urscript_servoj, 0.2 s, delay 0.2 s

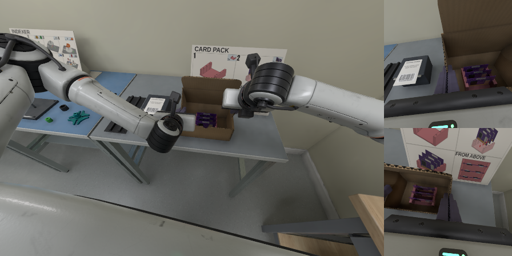R joints 81 29 -79 114 -131 92 77, 531 -70 145, 60 4 -80, 7 -100 0, 2. L joints 97 31 -121 128 -162 89 119, 527 134 111, 87 7 -48, 8 -100 1, 2. Torso joints 381. Base. Camera 144 15 484, 62 13 -78, 20 -98 0
servoj([1.4136, 0.5019, -1.3770, 1.9970, -2.2815, 1.6052, 1.3439]) # right
rq_move(251) # right
servoj([1.6918, 0.5389, -2.1160, 2.2399, -2.8193, 1.5459, 2.0740]) # left
rq_move(251) # left
set_torso([0.381])
set_base([0.000, 0.000, 0.0000])

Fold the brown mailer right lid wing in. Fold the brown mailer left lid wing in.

servoj([1.4033, 0.5111, -1.3891, 2.0229, -2.3166, 1.5986, 1.3627]) # right
rq_move(207) # right
servoj([1.6848, 0.5295, -2.1321, 2.2432, -2.8459, 1.5626, 2.0893]) # left
rq_move(255) # left
